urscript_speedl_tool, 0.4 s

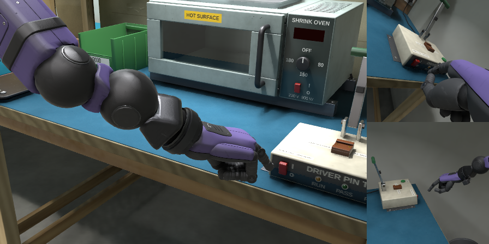R 86 346 550, 26 96 8, 92 -27 27, 0, tips 33 78 95, 29 111 116, 5 29 74, -8 26 69, -19 29 65. Camera 385, 0 40 92, 100 -1 0

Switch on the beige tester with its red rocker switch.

speedl(in_tool([-0.007, -0.001, 0.004, 0.00, 0.00, -0.03]), a=5)
rq_move(255)
set_thumb([0.000, 0.000, 0.000])
set_index([0.000, 0.000, 0.000])
set_middle([0.000, 0.000, 0.000])
set_ring([0.000, 0.000, 0.000])
set_little([0.000, 0.000, 0.000])
